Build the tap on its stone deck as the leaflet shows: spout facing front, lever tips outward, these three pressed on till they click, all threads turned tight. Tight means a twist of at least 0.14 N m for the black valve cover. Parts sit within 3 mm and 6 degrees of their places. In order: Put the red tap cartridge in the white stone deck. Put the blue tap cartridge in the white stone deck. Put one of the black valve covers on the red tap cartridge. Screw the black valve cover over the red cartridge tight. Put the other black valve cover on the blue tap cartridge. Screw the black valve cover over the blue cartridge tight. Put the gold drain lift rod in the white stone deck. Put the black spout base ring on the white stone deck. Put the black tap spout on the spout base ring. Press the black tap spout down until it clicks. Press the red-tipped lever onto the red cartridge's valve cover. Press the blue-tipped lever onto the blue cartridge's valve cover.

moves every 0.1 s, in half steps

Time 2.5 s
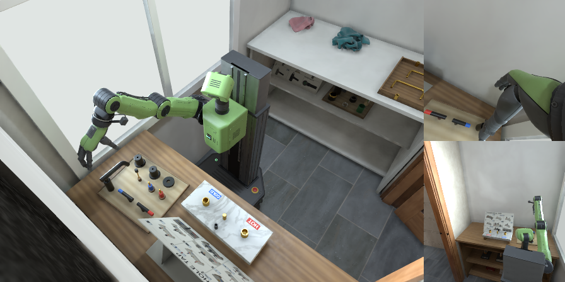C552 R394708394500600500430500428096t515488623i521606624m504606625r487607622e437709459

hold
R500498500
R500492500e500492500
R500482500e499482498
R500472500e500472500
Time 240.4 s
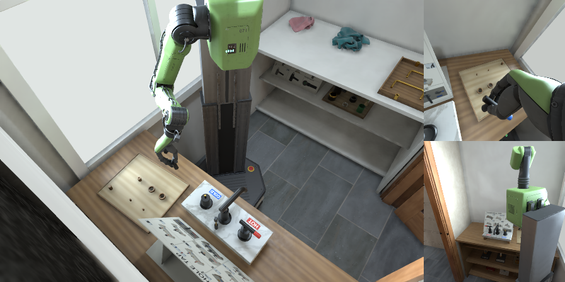C552 R454737407529594482404529498010t515534624i523558625m507559625r490543556e439705483

R504500497 B500500550
B500500558
B500500565
R502498500500500500500 B500500570
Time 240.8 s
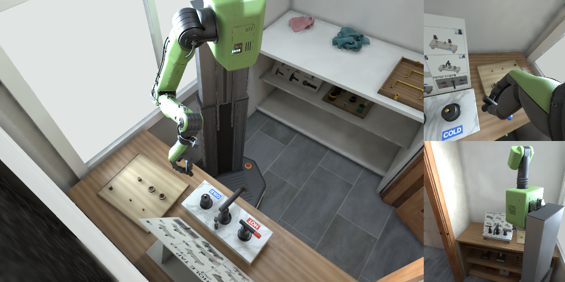C552 R470737397532594488406529482010t515534624i523558625m507559625r490543556e443705470

Rt502524491m498488493r500501500 B500500574
B500500576
B500500577
B500500575
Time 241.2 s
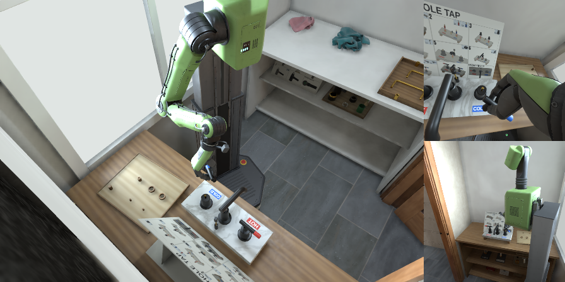C552 R494737390534594495413530460010t515533624i523558625m505558624r490543556e451705454

Rm501490495 B500500572
R499500502 B500500566
B500500560
B500500552
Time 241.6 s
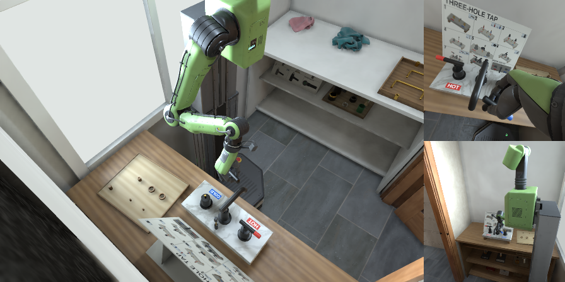C552 R516737388534594503423529443010t515533624i523558625m507558624r490543556e461705442

B500500543
B500500532
B500500520
B500500509
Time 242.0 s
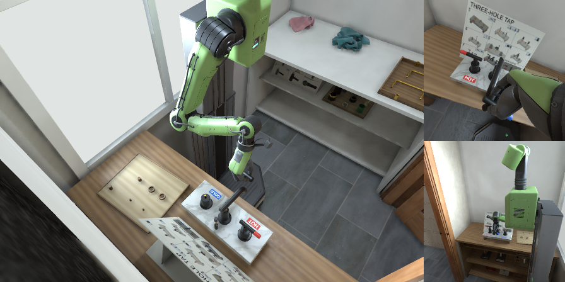C552 R528737389534594506429529436010t515533624i523558625m507558624r490543556e467705437

R497500501
hold
hold
hold
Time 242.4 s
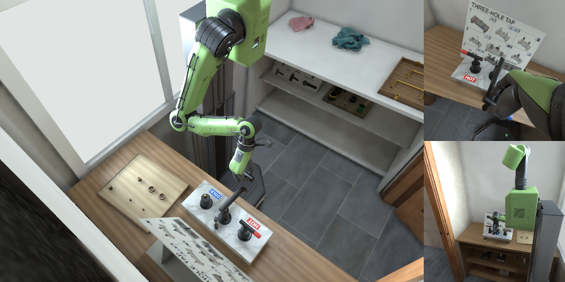C552 R528737389534594506430529435010t515533624i523558625m507558624r490543556e466705437

R490498497500498504500
R474494492497496510500
R452492484493492517500
R433492480492486523500
